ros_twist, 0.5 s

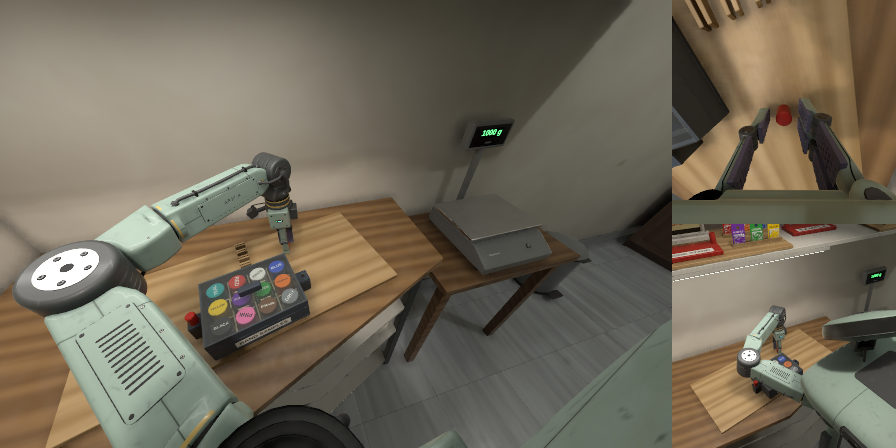R 745 -118 861, 0 0 -100, 96 -30 0, 36. Base. Camera 232 -38 1349, 69 -34 -64, -44 -90 0

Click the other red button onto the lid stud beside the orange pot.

twist: {linear: {x: 0.000, y: 0.000, z: 0.000}, angular: {x: 0.01, y: 0.02, z: 0.00}}
gripper: {position: 0.001}
cmd_vel: {linear: {x: 0.000, y: 0.000}, angular: {z: 0.000}}
